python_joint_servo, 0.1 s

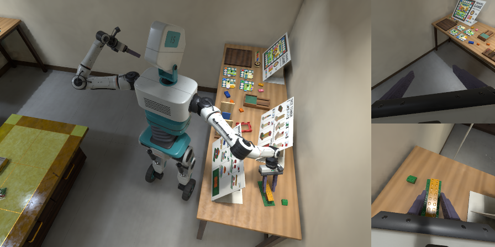R joints 86 126 -123 89 -119 70 126, -60 -739 60, -46 -27 -84, -51 86 0, 46. L joints 92 124 -47 128 -57 82 -2, 296 419 451, 65 -20 -73, -27 -96 1, 128. Torso joints 389. Base. Camera -743 -507 1391, 54 27 -80, 45 -90 0
right.servo_j([1.506, 2.201, -2.147, 1.559, -2.078, 1.222, 2.201])
right.gripper.move(0.046)
left.servo_j([1.611, 2.161, -0.821, 2.228, -0.999, 1.430, -0.032])
left.gripper.move(0.128)
torso.move(0.389)
base.move(0.000, 0.000, 0.000)

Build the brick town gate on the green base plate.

right.servo_j([1.507, 2.203, -2.146, 1.558, -2.075, 1.221, 2.196])
left.servo_j([1.611, 2.162, -0.824, 2.228, -1.000, 1.429, -0.034])
